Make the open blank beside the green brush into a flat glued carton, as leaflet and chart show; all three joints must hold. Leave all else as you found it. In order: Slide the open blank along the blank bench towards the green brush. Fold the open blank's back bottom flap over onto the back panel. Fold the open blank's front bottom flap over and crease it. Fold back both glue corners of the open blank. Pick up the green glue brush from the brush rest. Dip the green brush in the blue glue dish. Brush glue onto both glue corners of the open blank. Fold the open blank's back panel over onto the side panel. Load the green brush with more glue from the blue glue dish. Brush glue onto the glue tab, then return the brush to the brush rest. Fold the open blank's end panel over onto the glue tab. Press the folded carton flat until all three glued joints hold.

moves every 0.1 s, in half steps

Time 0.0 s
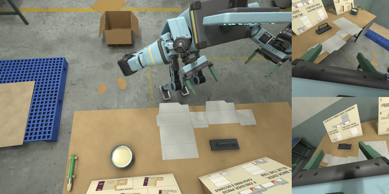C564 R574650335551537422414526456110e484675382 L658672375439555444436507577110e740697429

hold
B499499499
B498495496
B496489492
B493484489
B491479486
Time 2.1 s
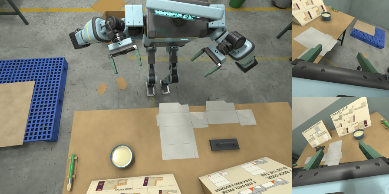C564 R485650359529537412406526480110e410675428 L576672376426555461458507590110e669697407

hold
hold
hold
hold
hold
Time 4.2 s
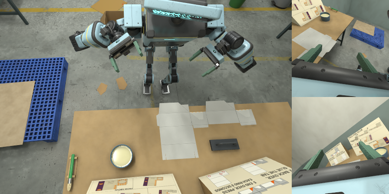C564 R488630352536491407419546464110e410679426 L575672376426555462458507591110e668697406

R522446506468486482500e501512496
R525448512468482482500e503514494
R528454520467480483500e503512497
R534462528468476487500e503512497
R539468535469472493500e504514496
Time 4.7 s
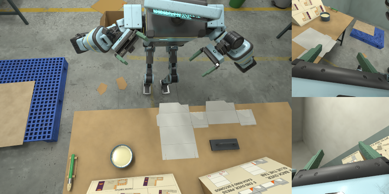C564 R496616357549456425437541435110e410682425 L575672376426555462458507591110e668697407

R540478539470470497500e504516496
R546490544472468501500e504514496
R549504547475468507500e504516496
R553518548479466514500e504516496
R555534547483466519500e504516496
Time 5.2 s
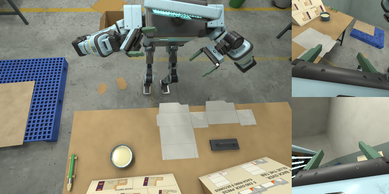C564 R508616368568445452456522413110e411686424 L575672376426555462458507591110e668697407

R555550544486468525500
R551564539489470530500
R547578534493474534500e507516498
R544590526498478538500e504518498
R538602518502482542500e504516498
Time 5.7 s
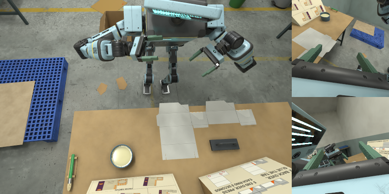C564 R523637378593469479479504402110e413691423 L575672376426555462458507591110e668697406

R529608510505486545500e503514500
R520612502509492546500e506514500
R511614494511498548500e507514498
R502614486512504546500e503512500
R492612479514508545500e503512500
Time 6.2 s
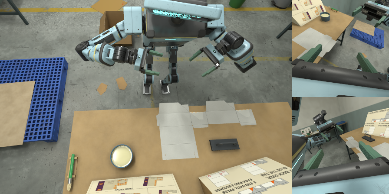C564 R527668377597513481480506402110e414695423 L575672376426555462458507591110e668697406

R483606477514512545500e501512501
R475600474513516542500e504512501
R469594472513518539500e504512501
R465586471513520536500e501510501
R462576471513522533500e503510500
